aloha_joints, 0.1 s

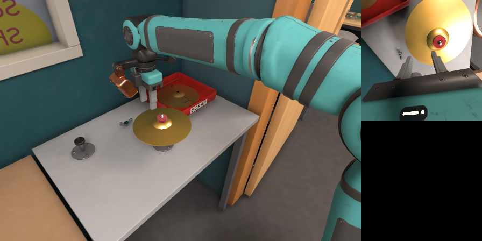R joints 22 8 92 0 80 -88, 687 -250 167, 0 1 -100, -91 41 0, 47. Camera 329 241 587, 33 -69 -64, -89 -45 2
[0.381, 0.133, 1.610, 0.006, 1.395, -1.535, 0.43]

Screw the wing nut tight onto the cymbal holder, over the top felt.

[0.356, 0.250, 1.482, 0.006, 1.406, -1.370, 0.43]
